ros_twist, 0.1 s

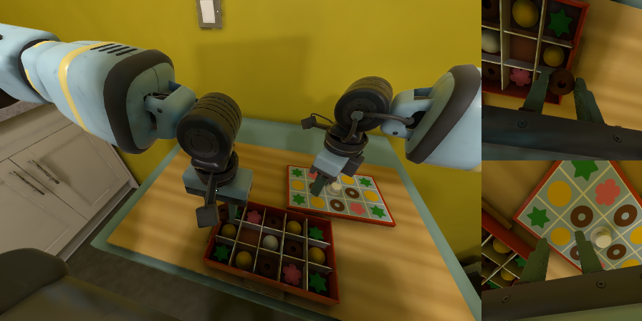R 522 -95 77, 0 1 -100, 88 -48 0, 36. L 393 110 78, 0 0 -100, 0 100 0, 34. Base. Head 15 44. Camera 220 22 409, 70 19 -69, 27 -96 0

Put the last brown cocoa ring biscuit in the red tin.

right_twist: {linear: {x: 0.106, y: -0.138, z: -0.015}, angular: {x: 0.01, y: 0.01, z: -0.57}}
right_gripper: {position: 0.036}
left_twist: {linear: {x: -0.046, y: -0.164, z: -0.005}, angular: {x: 0.00, y: 0.00, z: 0.00}}
left_gripper: {position: 0.033}
cmd_vel: {linear: {x: 0.000, y: 0.000}, angular: {z: 0.00}}
head: {pan: 0.00, tilt: 0.00}
